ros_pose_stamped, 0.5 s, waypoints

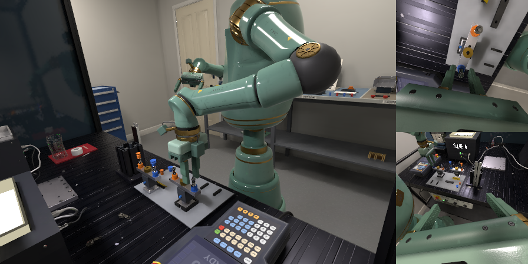R 321 -109 295, 23 82 -53, 97 -19 13, 110. L 226 432 128, 3 1 -100, -57 -82 -2, 30. Base. Camera 109 954 450, 15 -93 -33, -99 -13 -8
right_pose: {position: {x: 0.3211, y: -0.1086, z: 0.2954}, orientation: {x: -0.655, y: -0.580, z: -0.408, w: 0.263}}
right_gripper: {position: 0.1100}
left_pose: {position: {x: 0.2256, y: 0.4324, z: 0.1283}, orientation: {x: -0.955, y: 0.296, z: -0.012, w: 0.008}}
left_gripper: {position: 0.0302}
base: {forward: 0.0000, left: 0.0000, turn_left: 0.000}

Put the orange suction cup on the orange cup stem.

right_pose: {position: {x: 0.3202, y: -0.1092, z: 0.2955}, orientation: {x: -0.655, y: -0.579, z: -0.408, w: 0.264}}
left_pose: {position: {x: 0.2982, y: 0.3412, z: 0.1483}, orientation: {x: -0.985, y: 0.117, z: -0.121, w: 0.045}}
base: {forward: 0.0000, left: -0.0001, turn_left: 0.000}
